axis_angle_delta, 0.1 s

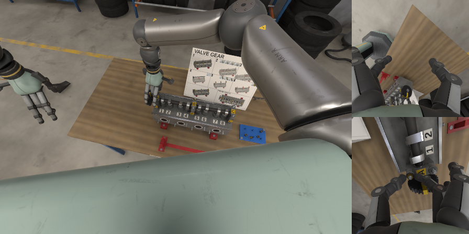R 565 30 201, -1 0 -100, -86 51 1, 17, tips 0 -18 144, 23 84 142, 0 17 147, -23 85 141. L 490 453 315, 0 1 -100, 99 16 0, 83, tips 0 52 145, 23 -102 130, 0 -49 146, -23 -102 129. Base. Camera 118 -5 781, 44 -6 -90, -13 -99 0

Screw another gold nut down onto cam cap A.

right position: 0.1 0.0 0.2; rotation: 0.04 -0.06 1.00 8.5; gripper: 1.8; thumb: 0.0 0.0 0.0; index: 0.0 1.2 -0.8; middle: 0.0 0.0 0.0; ring: 0.0 1.2 -0.8
left position: 0.0 0.0 0.0; gripper: 8.4; thumb: 0.0 0.0 0.0; index: 0.0 0.0 0.0; middle: 0.0 0.0 0.0; ring: 0.0 0.1 0.1
base: 0.0 0.0 0.0
